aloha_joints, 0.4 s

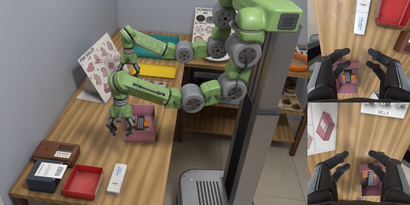R joints 5 4 60 48 122 145 -62, 555 -240 178, 0 0 -100, -100 1 0, 48, tips 18 -32 147, 18 32 147, -18 32 147, -18 -32 147. L joints 5 5 55 53 119 149 -67, 555 240 178, 0 0 -100, 100 -2 0, 42, tips 18 29 147, 18 -29 147, -18 -29 146, -18 28 147. Torso joints 758. Base. Camera 434 1310 1070, -1 -82 -57, -100 0 3
[0.090, 0.089, 0.961, 0.924, 2.083, 2.594, -1.167, 0.33, 0.018, 0.029, 0.147, 0.018, -0.029, 0.147, -0.018, -0.029, 0.146, -0.018, 0.028, 0.147, 0.089, 0.063, 1.048, 0.833, 2.133, 2.528, -1.090, 0.38, 0.018, -0.032, 0.147, 0.018, 0.032, 0.147, -0.018, 0.032, 0.147, -0.018, -0.032, 0.147, 0.758, 0.000, 0.000, 0.000]

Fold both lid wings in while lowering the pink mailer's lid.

[-0.028, 0.091, 0.944, 0.948, 2.062, 2.618, -1.053, 0.23, 0.018, 0.022, 0.147, 0.018, -0.022, 0.147, -0.018, -0.023, 0.146, -0.018, 0.022, 0.147, -0.047, 0.064, 1.023, 0.865, 2.119, 2.546, -0.969, 0.28, 0.018, -0.025, 0.147, 0.018, 0.025, 0.147, -0.018, 0.025, 0.147, -0.018, -0.025, 0.147, 0.758, 0.000, 0.000, 0.000]
